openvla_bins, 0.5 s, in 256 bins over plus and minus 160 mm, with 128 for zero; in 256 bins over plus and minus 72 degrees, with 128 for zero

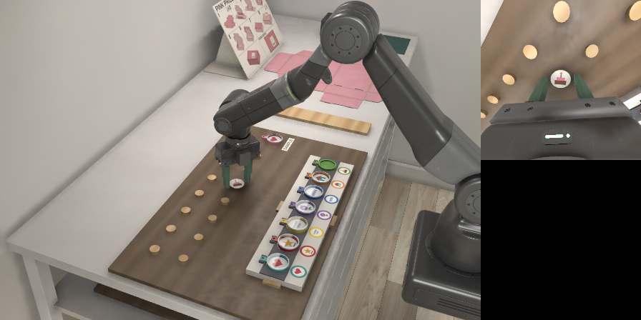R -9 54 1428, -2 82 57, 89 -25 38, 51. Base. Camera 886, 2 -83 -56

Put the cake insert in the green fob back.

128 128 128 128 128 128 82 128 128 128
